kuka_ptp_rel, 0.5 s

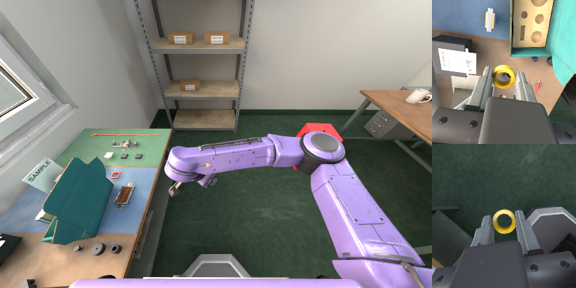R joints 94 7 87 105 26 134 -93, 410 25 904, 32 -28 -91, -66 -76 0, 35. L joints 91 117 111 104 -28 -144 42, 262 613 1014, 0 0 -100, -4 -100 0, 35. Torso joints 678. Base. Head 0 47. Camera 131 0 1393, 68 0 -73, 0 -100 0

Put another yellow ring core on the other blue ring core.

R: PTP_REL {A1 -0.03, A2 -0.01, A3 -0.01, A4 -0.09, A5 0.01, A6 -0.04, A7 -0.05}
R: GRIP(0.0)
L: PTP_REL {A1 -0.01, A2 -0.08, A3 -0.03, A4 -0.06, A5 -0.04, A6 0.01, A7 0.01}
L: GRIP(24.6)
SET_base({forward -142.2, left 0.1, turn_left -0.06})
